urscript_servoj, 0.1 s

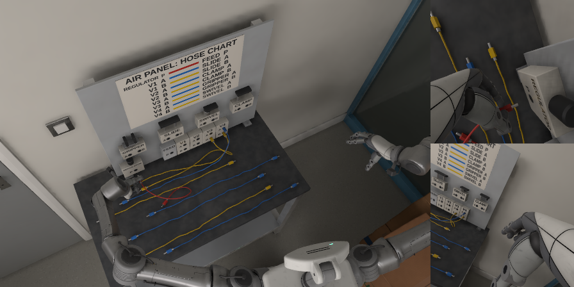R joints 63 96 -11 108 -71 81 -152, 456 -297 397, 16 24 -96, 94 27 23, 104, tips 9 -10 133, 25 112 135, 6 113 135, -11 113 131. L joints 77 94 -100 69 -42 57 -83, 637 567 68, 55 -69 -48, 16 -47 87, 0, tips 18 -41 123, 19 -62 124, 7 -48 68, -11 -47 60. Torso joints 529. Base. Camera -90 383 1598, 49 -11 -87, -17 -98 2
servoj([1.0982, 1.6790, -0.1879, 1.8765, -1.2395, 1.4138, -2.6552]) # right
rq_move(0) # right
set_thumb([0.009, -0.010, 0.133]) # right
set_index([0.025, 0.112, 0.135]) # right
set_middle([0.006, 0.113, 0.135]) # right
set_ring([-0.011, 0.113, 0.131]) # right
servoj([1.3405, 1.6395, -1.7482, 1.2092, -0.7405, 0.9969, -1.4545]) # left
rq_move(255) # left
set_thumb([0.018, -0.041, 0.123]) # left
set_index([0.019, -0.062, 0.124]) # left
set_middle([0.007, -0.048, 0.068]) # left
set_ring([-0.011, -0.047, 0.060]) # left
set_torso([0.529])
set_base([0.000, 0.000, 0.0000])

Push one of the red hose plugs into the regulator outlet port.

servoj([1.0972, 1.6798, -0.1874, 1.8770, -1.2387, 1.4139, -2.6552]) # right
set_middle([0.007, 0.113, 0.135]) # right
servoj([1.3376, 1.6103, -1.7460, 1.1658, -0.7370, 1.0024, -1.4498]) # left
set_thumb([0.020, -0.058, 0.115]) # left
set_index([0.022, -0.047, 0.115]) # left
set_middle([0.007, -0.049, 0.068]) # left
set_ring([-0.011, -0.047, 0.061]) # left
